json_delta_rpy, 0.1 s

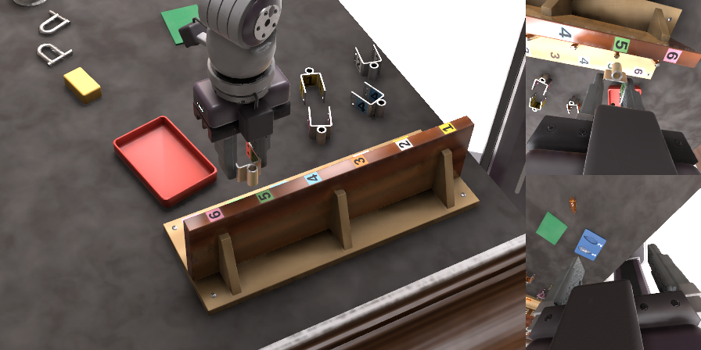R 412 34 202, 0 0 -100, 0 -100 0, 94. L 238 558 121, -1 -1 -100, 75 66 -1, 29. Camera 53 1208 884, 16 -63 -76, -97 -25 1

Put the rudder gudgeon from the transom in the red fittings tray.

{"left": {"position": {"x": 16.9, "y": -8.7, "z": -3.7}, "rotation": {"roll": 0.0, "pitch": 0.0, "yaw": 1.1}, "grip": 0.00}}
